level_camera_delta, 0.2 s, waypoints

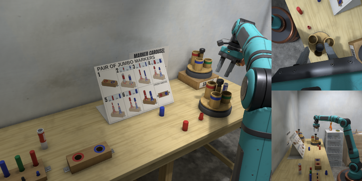R 444 449 1000, -29 95 -11, -38 -1 92, 52. Camera 1483, 0 49 87, 100 0 0

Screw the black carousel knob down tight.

R502496500502446496500
